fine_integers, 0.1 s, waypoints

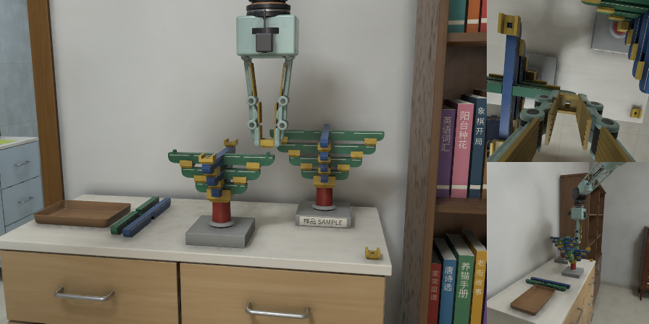R 772 -524 233, 0 0 -100, 1 -100 0, 27. Camera -260 -678 378, 96 19 -19, 20 -98 -1
77175,-52379,23299,-31404,-90,0,2709

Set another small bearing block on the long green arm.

77212,-52578,22299,-31407,-1,-28,0
